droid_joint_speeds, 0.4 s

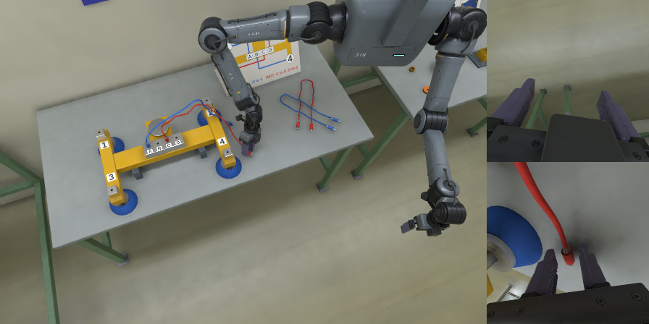R joints -1 88 -72 117 2 -35 39, 225 -458 24, 33 -11 -94, -69 65 -32, 34. L joints 35 -4 -7 64 4 -99 4, 618 177 137, 0 0 -100, 0 -100 0, 94. Torso joints 534. Base. Camera 911 -497 1335, -43 1 -90, 1 100 1

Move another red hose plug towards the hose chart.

[0.00, 0.00, 0.00, -0.01, 0.00, 0.00, 0.00, 1.00, 0.00, 0.00, 0.00, 0.00, 0.00, 0.00, 0.00, 0.00, 0.000, 0.000, 0.000, 0.000]
